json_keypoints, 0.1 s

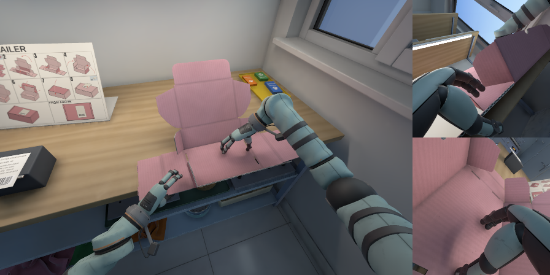R 574 -180 814, 1 2 -100, -2 100 2, 78, tips 13 -5 103, 18 86 105, 4 86 105. L 458 41 809, 63 -52 -57, -44 36 -82, 54, tips 13 -6 105, 18 -73 105, 3 -72 105. Base. Head -7 33. Camera 194 -11 1284, 69 -10 -72, -12 -99 3
{"right": {"points": [573.5, -182.4, 933.7, 575.3, -228.6, 812.6, 573.2, -130.4, 815.0], "thumb": [13.0, -5.1, 103.2], "index": [17.5, 85.7, 105.2], "middle": [3.6, 85.8, 105.5]}, "left": {"points": [382.0, 103.7, 877.2, 441.5, 54.2, 778.3, 474.2, 27.6, 838.9], "thumb": [12.6, -6.2, 104.7], "index": [18.1, -72.7, 105.4], "middle": [3.2, -72.4, 105.1]}, "base": [0.0, 0.0, 0.000], "head": [-0.122, 0.577]}

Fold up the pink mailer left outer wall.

{"right": {"points": [574.1, -179.3, 922.3, 574.6, -227.5, 802.3, 572.3, -130.9, 802.3], "thumb": [13.0, -2.1, 103.2], "index": [17.6, 85.6, 105.2], "middle": [5.3, 87.8, 106.5]}, "left": {"points": [387.5, 99.3, 901.7, 448.8, 52.3, 802.6, 480.6, 23.9, 863.6], "thumb": [12.7, -5.7, 104.6], "index": [18.1, -73.0, 105.4], "middle": [3.3, -72.7, 105.1]}, "base": [0.1, 0.2, 0.000]}
